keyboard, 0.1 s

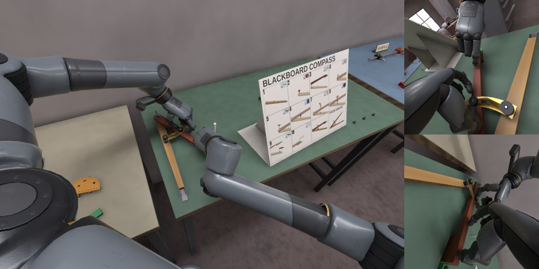R 33 521 401, 34 84 42, -70 -8 71, 36, tips 17 11 124, 27 82 125, 6 44 75, -13 40 67. L -78 534 498, -1 100 0, -98 -1 22, 16, tips 17 -24 107, 26 -69 109, 6 -44 75, -13 -41 67. Base. Head 25 49. Camera 571, 0 75 66, 100 0 0

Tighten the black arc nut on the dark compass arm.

R> x1 L> a1 w1 q9 x1
